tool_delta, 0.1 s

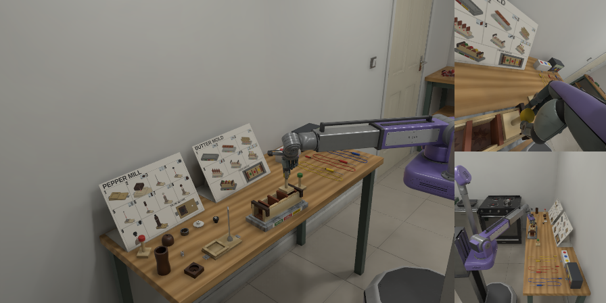R 222 819 1571, 1 100 0, 9 0 100, 20, tips 14 30 122, 21 66 123, 3 63 123, -8 31 78, -18 32 71. Base. Camera 1865, -2 40 91, 100 5 0

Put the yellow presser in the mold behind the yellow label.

R499500511500500500485t501513496i500491498m501496498r500500500l500500500 B500500500
